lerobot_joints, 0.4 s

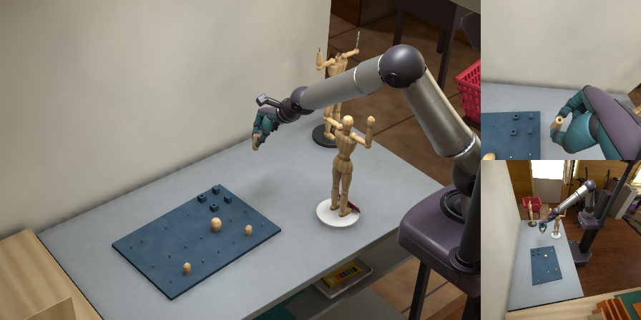R joints -42 38 -27 96 13 10 44, 633 221 258, 14 36 -92, 93 -38 -1, 6, tips 15 31 124, 16 59 126, 7 45 63, -10 42 56, -22 42 51. Torso joints 689. Base. Camera -703 1328 1517, 62 -49 -61, -62 -79 0
{"j1.pos": -41.6, "j2.pos": 37.6, "j3.pos": -26.6, "j4.pos": 95.6, "j5.pos": 12.5, "j6.pos": 9.6, "j7.pos": 44.2, "grip.pos": 6, "thumb_x.pos": 15.2, "thumb_y.pos": 31.3, "thumb_z.pos": 124.0, "index_x.pos": 16.1, "index_y.pos": 58.8, "index_z.pos": 125.8, "middle_x.pos": 6.8, "middle_y.pos": 45.2, "middle_z.pos": 62.9, "ring_x.pos": -9.8, "ring_y.pos": 42.0, "ring_z.pos": 56.1, "little_x.pos": -22.0, "little_y.pos": 41.7, "little_z.pos": 50.8, "t1.pos": 689.0, "forward.pos": 0.0, "left.pos": 0.0, "turn_left.pos": 0.0}

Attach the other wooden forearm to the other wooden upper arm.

{"j1.pos": -32.4, "j2.pos": 27.3, "j3.pos": -25.3, "j4.pos": 92.2, "j5.pos": 11.1, "j6.pos": 21.2, "j7.pos": 37.3, "grip.pos": 0, "thumb_x.pos": 16.0, "thumb_y.pos": 41.8, "thumb_z.pos": 120.4, "index_x.pos": 17.7, "index_y.pos": 47.6, "index_z.pos": 122.2, "middle_x.pos": 6.7, "middle_y.pos": 45.2, "middle_z.pos": 62.8, "ring_x.pos": -9.9, "ring_y.pos": 42.2, "ring_z.pos": 56.0, "little_x.pos": -21.3, "little_y.pos": 40.9, "little_z.pos": 51.5, "t1.pos": 689.0, "forward.pos": 0.2, "left.pos": 0.0, "turn_left.pos": 0.0}
